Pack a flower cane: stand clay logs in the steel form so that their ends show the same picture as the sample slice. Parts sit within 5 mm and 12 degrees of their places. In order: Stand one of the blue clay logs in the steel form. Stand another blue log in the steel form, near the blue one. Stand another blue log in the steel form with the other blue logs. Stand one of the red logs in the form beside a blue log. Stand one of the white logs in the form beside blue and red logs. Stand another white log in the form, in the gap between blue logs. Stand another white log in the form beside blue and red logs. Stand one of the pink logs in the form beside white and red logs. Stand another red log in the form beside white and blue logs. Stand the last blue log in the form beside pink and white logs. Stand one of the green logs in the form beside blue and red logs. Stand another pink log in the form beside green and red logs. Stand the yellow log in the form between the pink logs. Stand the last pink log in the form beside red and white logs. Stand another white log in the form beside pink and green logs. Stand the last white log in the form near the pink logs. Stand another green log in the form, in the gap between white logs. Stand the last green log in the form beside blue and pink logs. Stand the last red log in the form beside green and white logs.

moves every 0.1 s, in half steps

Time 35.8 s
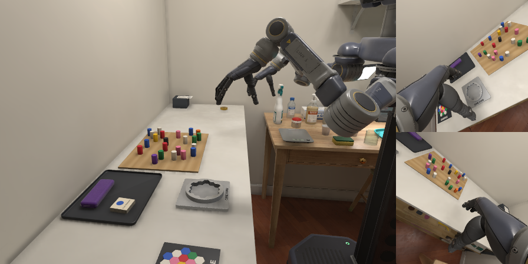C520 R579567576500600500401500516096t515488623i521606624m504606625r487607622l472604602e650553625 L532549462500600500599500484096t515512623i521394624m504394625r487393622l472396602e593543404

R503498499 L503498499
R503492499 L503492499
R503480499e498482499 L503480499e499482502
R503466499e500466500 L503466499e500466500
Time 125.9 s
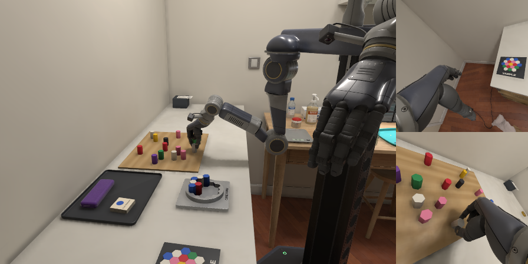C520 R495618534500600500436500577010t515528624i515561625m507544573r490540565l478539559e581604508 L553541344500600500579500561096t515512623i521394624m504394625r487393622l472396602e637535349

Rt501512497
R502496501t501512497i502489497m500500497r500500497
R502480501m500500497r500500497l501500498
R501462503m500500497l500500498
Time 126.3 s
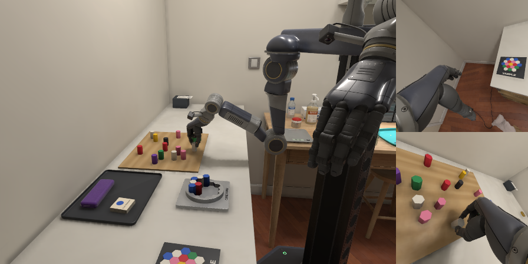C520 R495615534500600500436500577009t515529624i516561626m507544569r490540561l479539556e580604509 L553541344500600500579500561096t515512623i521394624m504394625r487393622l472396602e637535349

R502442501500498500500m500500497r500500497l500500498
R502432494500492500500m500500497l500500498
R501442465500482500500m500500497r500501497l500501498
R503462430500474500500
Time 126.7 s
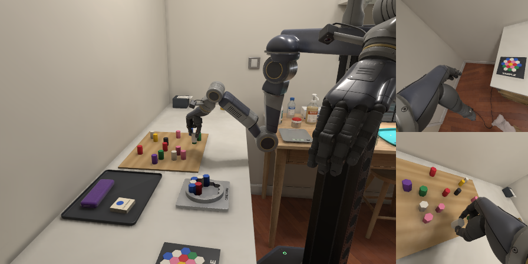C520 R495602529500600500429500570009t515529624i516561626m507544566r490541558l479540553e573603515 L553541344500600500579500561096t515512623i521394624m504394625r487393622l472396602e637535349

R505480412500470500500m500500497r500501498l500501498
R506494408498466499500
R506500408498464499500
R505500412500466500500m500501499r500501499l500501499
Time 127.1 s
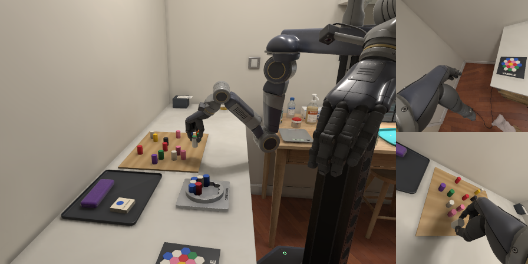C520 R496601508500600500413500550009t515529624i516561626m507544563r490541557l478541551e573603514 L553541344500600500579500561096t515512623i521394624m504394625r487393622l472396602e637535349

R505500417499466502500
R503500418497466501500e489498509
R503500418498466499500t502512497r499501499
R504500421500466500500
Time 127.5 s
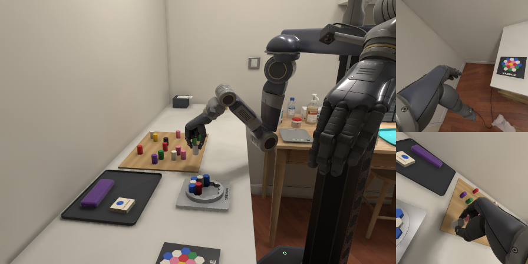C520 R497601490500600500403500526010t515529624i516561626m507545563r490542556l478542551e571603515 L553541344500600500579500561096t515512623i521394624m504394625r487393622l472396602e637535349

R505498420498464499500
R505498420498466499500
R505500417499466502500
R503500416499466502500
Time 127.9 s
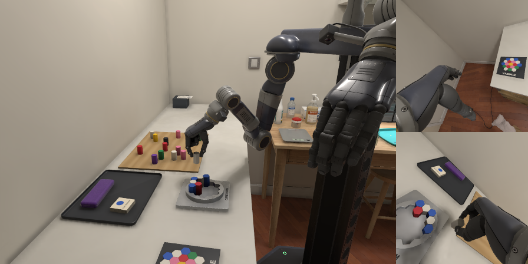C520 R498601471500600500400500499010t516529624i516561626m507545563r490543556l478542551e564602516 L553541344500600500579500561096t515512623i521394624m504394625r487393622l472396602e637535349

R504498414498466499500
R505498410498466499500
R505498410499468502500e441480492
R506500415499470502500
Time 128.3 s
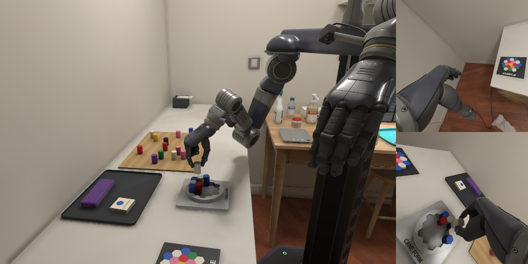C520 R499601451500600501403500474010t516529624i516561626m507545563r490543556l478542551e551598514 L553541344500600500579500561096t515512623i521394624m504394625r487393622l472396602e637535349

R504502428498476499500
R503506445498482499500
R502512468497490501500
R502518487
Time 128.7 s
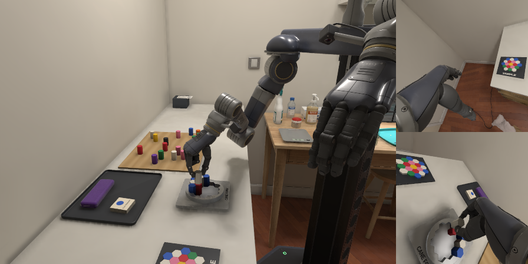C520 R499603440500600500407500463010t516529624i516561626m507545563r490543556l478542551e545596511 L553541344500600500579500561096t515512623i521394624m504394625r487393622l472396602e637535349

R502512497
hold
R501500503
hold
hold
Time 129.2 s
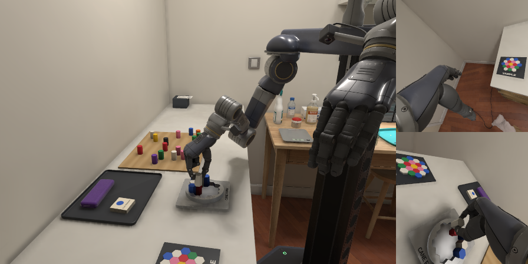C520 R499604440500600500407500464010t516529624i516561626m507545563r490543556l478542551e547596511 L553541344500600500579500561096t515512623i521394624m504394625r487393622l472396602e637535349

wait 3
R501500503
R499506502502500501500
R496510502
R499510502
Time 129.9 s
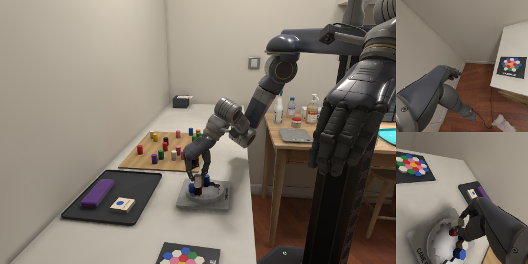C520 R498606440500600500407500464010t516529624i516561626m507545563r490543556l478542551e547597512 L553541344500600500579500561096t515512623i521394624m504394625r487393622l472396602e637535349

R501510503
R501510503
R501510503
R502510501
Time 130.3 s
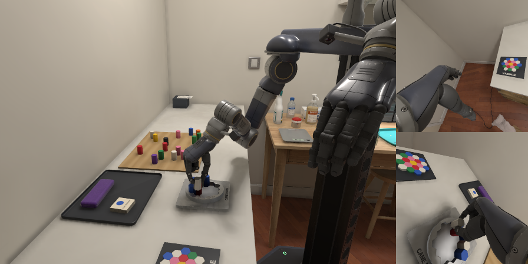C520 R498609440500600500407500464010t516529624i516561626m507545563r490543556l478542551e549597512 L553541344500600500579500561096t515512623i521394624m504394625r487393622l472396602e637535349

R502510501
R501510503
R501510503
R502510501
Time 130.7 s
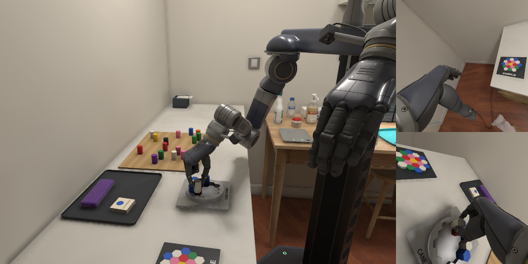C520 R498611440500600500407500464010t516529624i516561626m507545563r490543556l478542551e551598512 L553541344500600500579500561096t515512623i521394624m504394625r487393622l472396602e637535349

R502510501
R502510501
R502510501
R501510503
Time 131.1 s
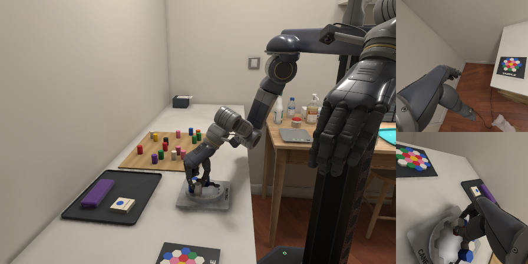C520 R499614440500600500407500463010t516529624i516561626m507545563r490543556l478542551e553599512 L553541344500600500579500561096t515512623i521394624m504394625r487393622l472396602e637535349

R501510503
R501510503e499500504
R501510503
R499508502
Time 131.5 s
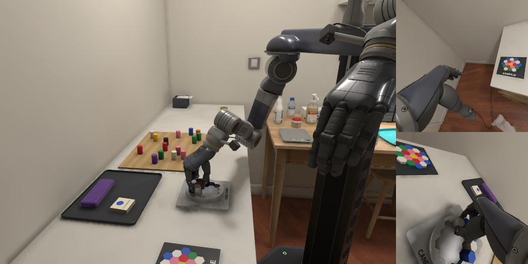C520 R498616440500600500407500464010t516529624i516561626m507545563r490543556l478542551e554599513 L553541344500600500579500561096t515512623i521394624m504394625r487393622l472396602e637535349

R500506500
R502502501
hold
hold
Rt501509498i501492498
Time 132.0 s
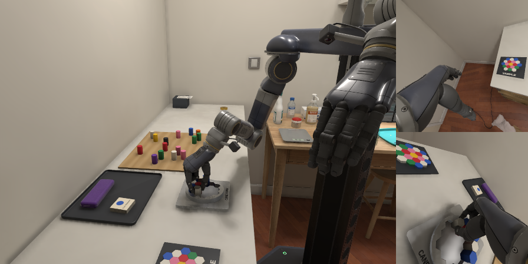C520 R498617440500600500407500463010t516529624i516561626m507545563r490543556l478542551e555599513 L553541344500600500579500561096t515512623i521394624m504394625r487393622l472396602e637535349

Rt500503499i500497499
Rt500499500i500501500
Rt500498500i500502500
Rt500497500i500503500
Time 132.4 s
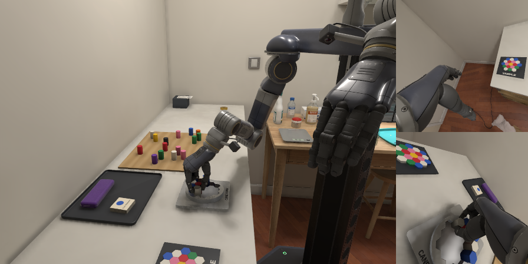C520 R498617440500600500407500464013t515527624i516563626m507545563r490543556l478542551e555599513 L553541344500600500579500561096t515512623i521394624m504394625r487393622l472396602e637535349

Rt500496500i500504500
R501500503t500495500i500507500m500499505r500500503l500499504
Rt500498500m499499506r500499503l500499503
Rt500499500m499500506r500498507l501498506
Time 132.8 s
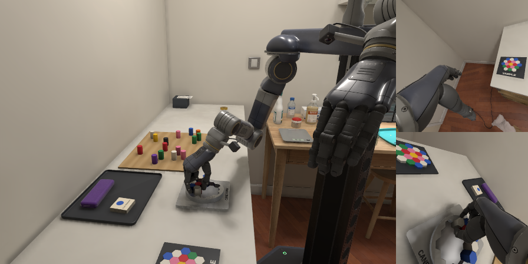C520 R498617440500600500407500463020t515523624i516570626m506544568r490542558l478541554e555600513 L553541344500600500579500561096t515512623i521394624m504394625r487393622l472396602e637535349

Rm499500506r500499503l500500503
R502496501i499500499m500500502r500500502l500501503
R502480501m500500502r500500502l500500502
R501462503m500500502r500501503l501500502
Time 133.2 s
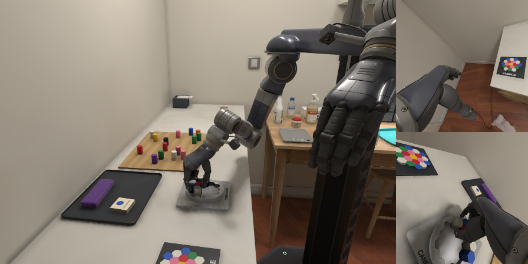C520 R498614440500600500407500464020t515523624i515571625m506544571r490541563l478540558e554599513 L553541344500600500579500561096t515512623i521394624m504394625r487393622l472396602e637535349

R498448513500502500500r500500502
R495444530500506500500m500500502r500500502l501500501
R486462561500510500500m500500502l500499501
R480486588500516500500
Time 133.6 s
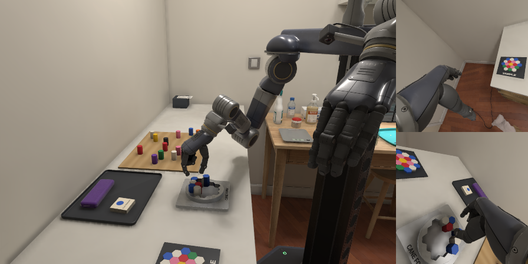C520 R496605449499600500405500469020t515523624i515571625m506544574r490541565l478540559e550598514 L553541344500600500579500561096t515512623i521394624m504394625r487393622l472396602e637535349

R479498601500518500500r500499501l500499501e547512524
R479500601500520500500e544510520
R479500601500522500500l501500500
R479500601501522498500
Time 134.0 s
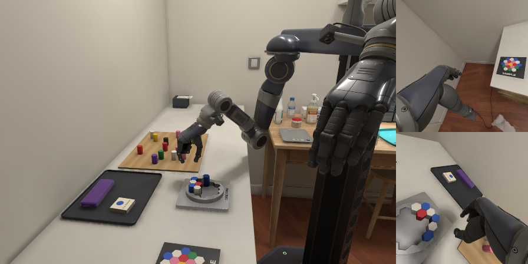C520 R491605472500600500401500485020t515523624i515571625m506544574r490540566l479539560e562601518 L553541344500600500579500561096t515512623i521394624m504394625r487393622l472396602e637535349

R479500601501522498500
R477498600502522501500
R477500600502522501500
R478500603500522500500
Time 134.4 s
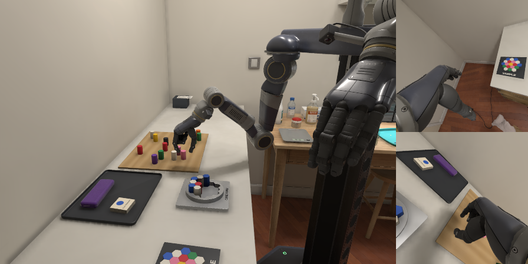C520 R486605494500600500400500501020t515523624i515571625m506544574r490540566l479539560e567602518 L553541344500600500579500561096t515512623i521394624m504394625r487393622l472396602e637535349

R478500603500522500500
R477498600500522500500e494496520
R479498597500520500500e492494523
R480500592502516501500e491494521
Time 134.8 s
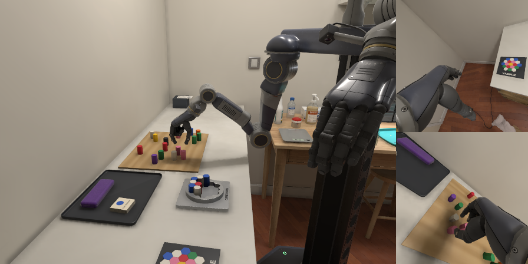C520 R481605515500600500401500517020t515523624i515571625m506544574r490540566l479539560e567601521 L553541344500600500579500561096t515512623i521394624m504394625r487393622l472396602e637535349

R484504578502514501500
R488510562500512500500
R494518539
R498522518
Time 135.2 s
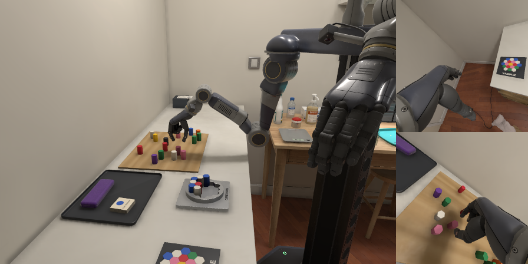C520 R478608527500600500403500523020t515523624i515571625m506544574r490540566l479539560e567601523 L553541344500600500579500561096t515512623i521394624m504394625r487393622l472396602e637535349

R501514506
R502504501
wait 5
R503498499
hold
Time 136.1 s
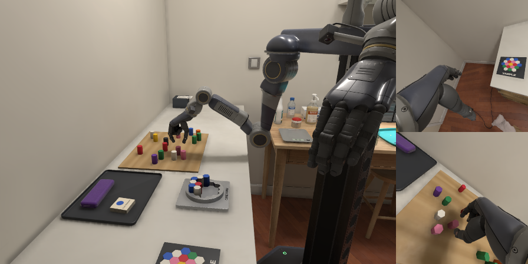C520 R478609527500600500403500523020t515523624i515571625m506544574r490540566l479539560e568601522 L553541344500600500579500561096t515512623i521394624m504394625r487393622l472396602e637535349

hold
R502500501
hold
R501506503
R499516502500502500500
R499524502
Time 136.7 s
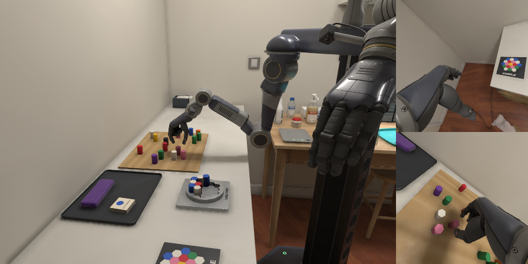C520 R478611527500600500403500524020t515523624i515571625m506544574r490540566l479539560e568601521 L553541344500600500579500561096t515512623i521394624m504394625r487393622l472396602e637535349

R500528500
R500528500
R502524501
R502516501
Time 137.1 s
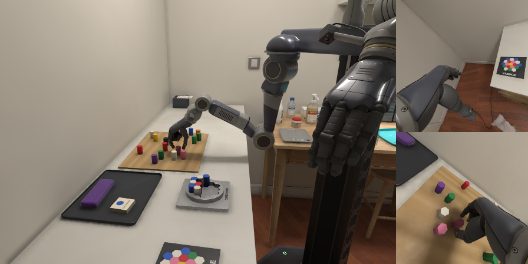C520 R478617527500600500403500524020t515523624i515571625m506544574r490540566l479539560e571602518 L553541344500600500579500561096t515512623i521394624m504394625r487393622l472396602e637535349

hold
hold
hold
Rt500505500i500496500
hold
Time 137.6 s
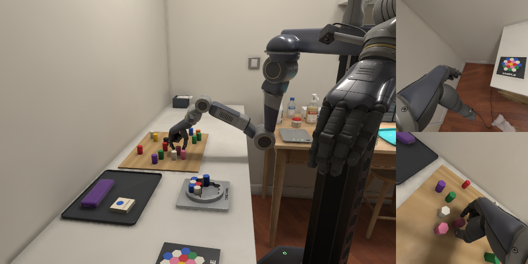C520 R478618527500600500403500524017t515525624i515569625m506544574r490540566l479539560e572602518 L553541344500600500579500561096t515512623i521394624m504394625r487393622l472396602e637535349

hold
Rt500504500i500496500
hold
Rt500504500i500496500
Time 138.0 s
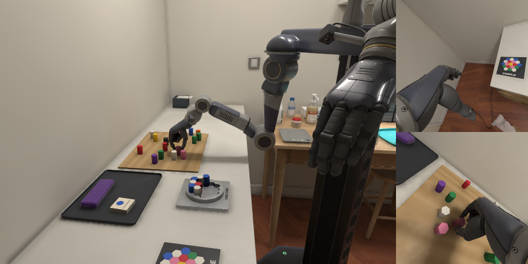C520 R478618527500600500403500524010t515530624i515565625m506544574r490540566l479539560e572602518 L553541344500600500579500561096t515512623i521394624m504394625r487393622l472396602e637535349

Rt499504500i500496500
Rt499500500i500499500
Rt500504499i500496499m500500499l500500499
Rt501508497i501492497m500500497r500500497l500500497
Rt502511497i502490497
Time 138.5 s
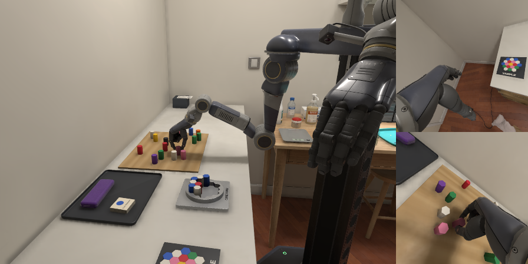C520 R478618527500600500403500524009t515531624i515564625m506544573r490540565l479539559e572602518 L553541344500600500579500561096t515512623i521394624m504394625r487393622l472396602e637535349

Rt501510497m500500497r500500497
R502488501t501511497i501490497m500500497r500500497l501501498
R502470501m500500497l501501498
R503448499500498500500m500500497r500500497l501501498
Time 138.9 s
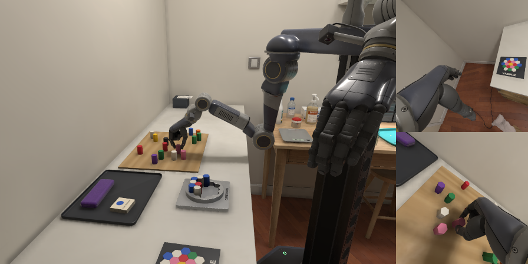C520 R478615527500600500403500524008t515531624i515564625m506544569r490540561l479540555e570602519 L553541344500600500579500561096t515512623i521394624m504394625r487393622l472396602e637535349

R503432499500492500500m500500497r500501497l500500498
R507434483500484500500e469486537
R515454455500472500500m500500497r500501497l500500498
R522476438500466500500
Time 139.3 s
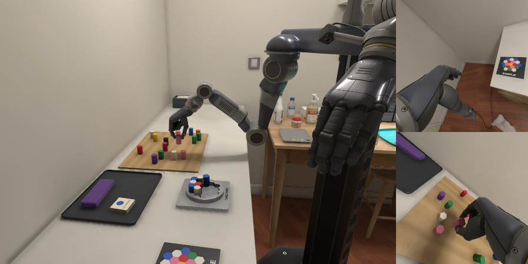C520 R479602522500600501401500512008t515531624i515564625m506544566r490541558l478540553e565600525 L553540344500600500579500561096t515512623i521394624m504394625r487393622l472396602e637535349

R524490432498464499500m500500497r500501498l500501498
R524496432498464499500
R522500433500464500500
R522500438500464500500m500501499r500502499l500501499
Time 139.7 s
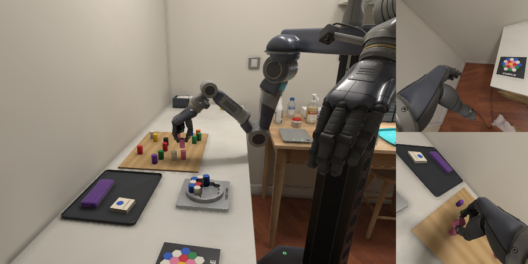C520 R484601507500600501401500484008t515531624i515564625m506544563r490542556l478541551e566601523 L553541344500600500579500561096t515512623i521394624m504394625r487393622l472396602e637535349

R521500442498464499500
R521500442498464499500
R520498441499464502500e495498504
R519498443499464502500
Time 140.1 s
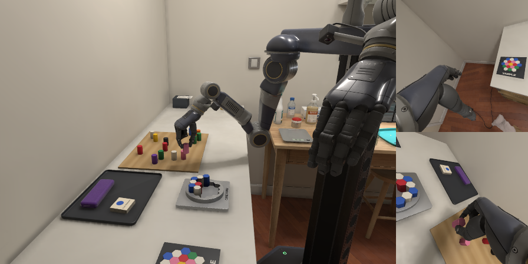C520 R488601493500600501410500457008t515531624i515564625m506545563r490543556l478542551e566601522 L553541344500600500579500561096t515512623i521394624m504394625r487393622l472396602e637535349

R519498446498466499500
R520500444498466499500
R520500444500464500500
R520500444500464500500
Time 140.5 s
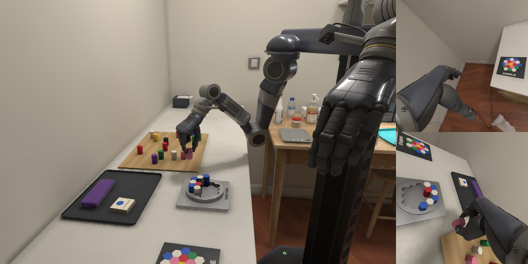C520 R492601481500600501424501435008t515531624i515564625m506545563r490543556l478542551e563600523 L553541344500600500579500561096t515512623i521394624m504394625r487393622l472396602e637535349

R519498443500464500500
R520498441498464499500
R521500439497464501500
R521500439499466502500e467488507
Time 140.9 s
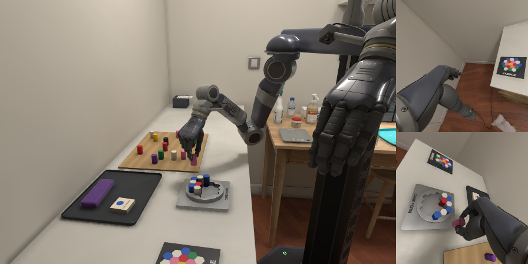C520 R496601467500600501445500416008t515531624i515564625m506545563r490543556l478542551e557598523 L553541344500600500579500561096t515512623i521394624m504394625r487393622l472396602e637535349

R522498438500466500500
R523498436498464499500
R524498432498464499500
R524500432500468500500
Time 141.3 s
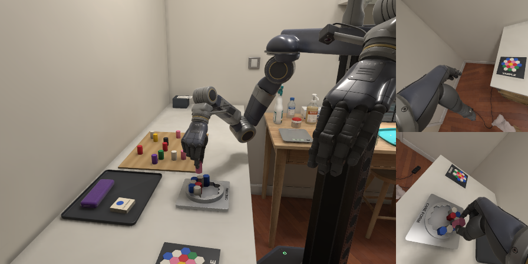C520 R501601452500600501470501405008t515531624i515564625m506545563r490543556l478542551e548595523 L553541344500600500579500561096t515512623i521394624m504394625r487393622l472396602e637535349

R522504438499472502500
R518510454497480501500
R511516476498488499500
R506516492
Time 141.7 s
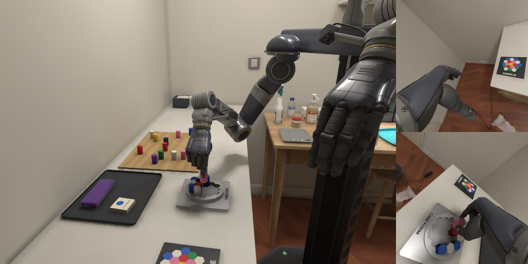C520 R505603442500600501485501401008t515531624i515564625m506545563r490543556l478542551e543593520 L553541344500600500579500561096t515512623i521394624m504394625r487393622l472396602e637535349

hold
R501502503
hold
hold
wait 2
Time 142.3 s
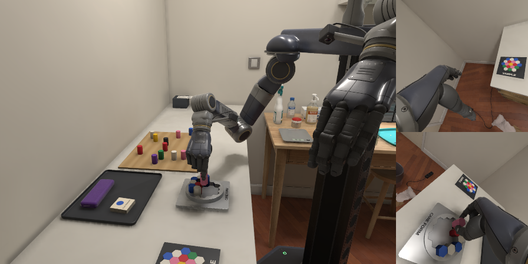C520 R505605442500600500486500401008t515531624i515564625m506545563r490543556l478542551e544594520 L553541344500600500579500561096t515512623i521394624m504394625r487393622l472396602e637535349

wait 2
R502500501499500502500
R501506503499502502500
R502510504501504503500
R502510504
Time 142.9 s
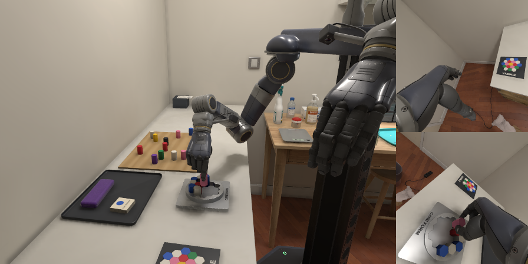C520 R505606442499600500484500401008t515531624i515564625m506545563r490543556l478542551e546595520 L553541344500600500579500561096t515512623i521394624m504394625r487393622l472396602e637535349

R502510501
R500510500
R501510503
R501510503
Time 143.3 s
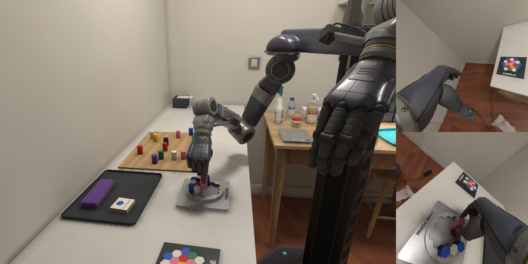C520 R505608442499600501484500401008t515531624i515564625m506545563r490543556l478542551e548596520 L553541344500600500579500561096t515512623i521394624m504394625r487393622l472396602e637535349

R502510501
R502510501
R502510501
R502510501
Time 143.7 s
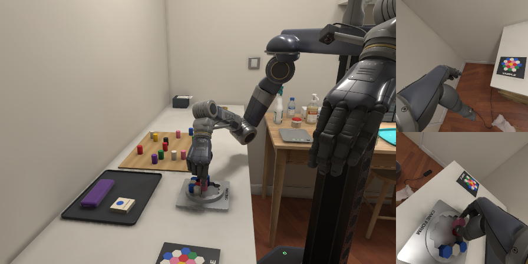C520 R505611442499600500484500401008t515531624i515564625m506545563r490543556l478542551e549596520 L553541344500600500579500561096t515512623i521394624m504394625r487393622l472396602e637535349

R502510501
R501510503
R501510503
R502510501
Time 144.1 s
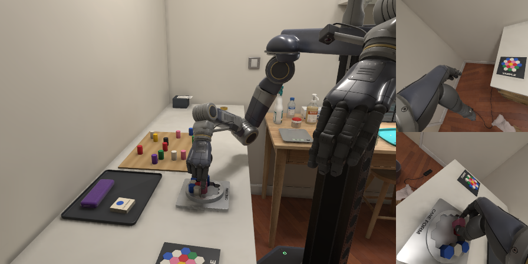C520 R505613442499600500484500401008t515531624i515564625m506545563r490543556l478542551e551597520 L553541344500600500579500561096t515512623i521394624m504394625r487393622l472396602e637535349

R502510501
R502510501
R502510501
R501508503
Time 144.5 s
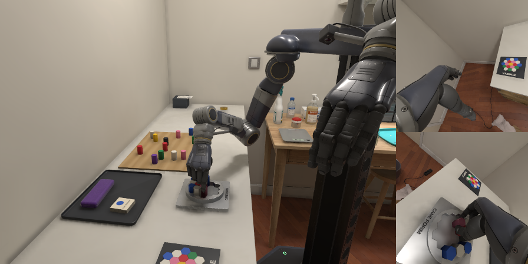C520 R505616442499600500484500401008t515531624i515564625m506545563r490543556l478542551e553598519 L553541344500600500579500561096t515512623i521394624m504394625r487393622l472396602e637535349

R501504503
R502502501
hold
hold
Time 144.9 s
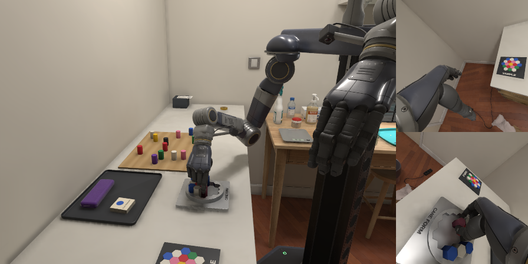C520 R505617442499600500484500401008t515531624i515564625m506545563r490543556l478542551e553598519 L553541344500600500579500561096t515512623i521394624m504394625r487393622l472396602e637535349

Rt501510497
Rt501505499i501496499
Rt500499500i500501500
Rt500498500i500502500
Rt500497500i500502500
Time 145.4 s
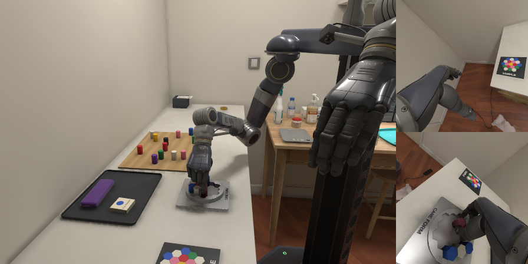C520 R505617442499600500484500401011t515530624i515566625m506545563r490543556l478542551e553598519 L553541344500600500579500561096t515512623i521394624m504394625r487393622l472396602e637535349

Rt500496500i500503500
Ri500503500
Rt500496500m500499505r500499502l500499501
Rt500497500i500502500m500499506r500498506l501498505
